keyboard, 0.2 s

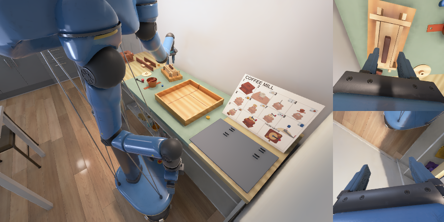R -1 652 286, 0 100 0, 15 0 99, 94. L 14 606 1377, 0 100 1, -93 0 -37, 45. Base. Camera 753, -3 67 75, 100 4 0

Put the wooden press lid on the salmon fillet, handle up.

L> a6 r17 s27
